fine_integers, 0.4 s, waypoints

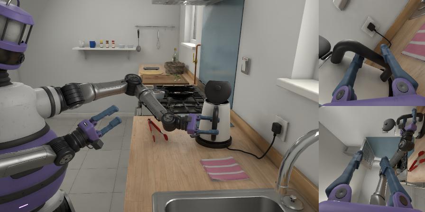R 390 236 244, 17 91 37, -26 40 -88, 46. L 574 640 132, 89 45 3, 37 -70 -62, 45. Camera 1018 -247 536, -62 72 -31, 75 66 1
38987,23607,24370,-11537,3079,1284,4628,57396,64018,13194,-17716,1758,-15431,4498

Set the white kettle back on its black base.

38880,23474,24460,-11522,3064,1278,4628,57327,64070,12879,-17707,1642,-15565,3973
